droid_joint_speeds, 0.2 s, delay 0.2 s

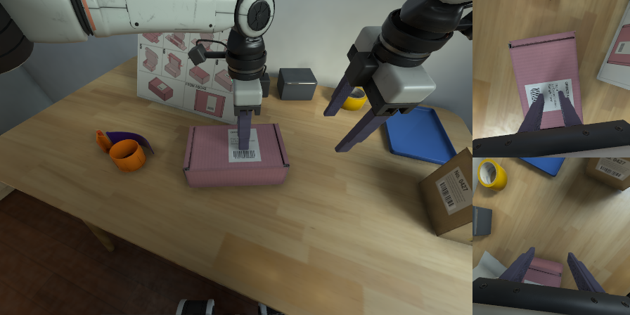R joints 108 51 -88 113 96 -94 -30, 451 -209 157, 21 1 -98, -98 -4 -21, 80. L joints 109 4 -106 73 113 -82 -23, 490 -16 89, 0 0 -100, 100 5 0, 35. Torso joints 209. Base. Head 0 50. Camera 147 0 424, 64 0 -77, 0 -100 0

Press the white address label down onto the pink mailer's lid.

[0.00, 0.02, 0.01, -0.02, 0.00, -0.01, -0.04, 0.37, -0.04, -0.01, -0.01, -0.01, -0.03, 0.03, 0.01, 0.73, -0.001, 0.000, 0.000, 0.00, 0.00, 0.00]
